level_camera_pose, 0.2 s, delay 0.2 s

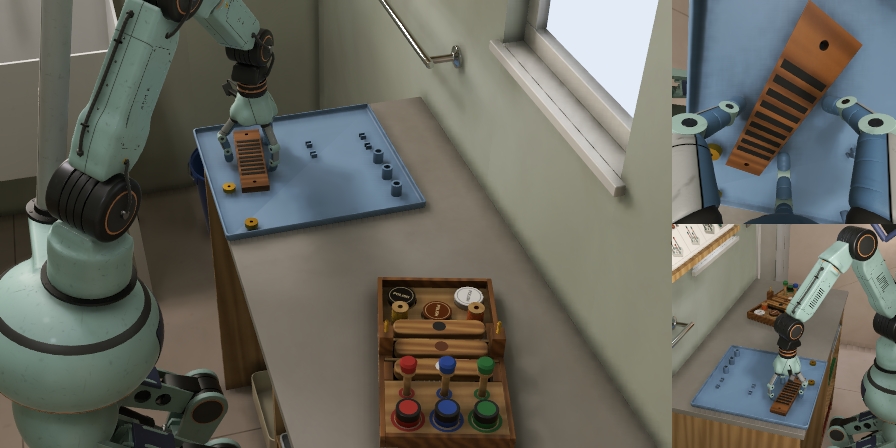R -166 1163 1737, 0 100 0, 99 0 17, 94, tips 0 -55 147, 48 28 146, -47 27 146. Base. Camera 1189, 0 61 79, 100 0 0
R459791684500600500599500517094t500500500i500500500m500500500 B500500500

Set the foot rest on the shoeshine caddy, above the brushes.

R459792684500600500599500517094
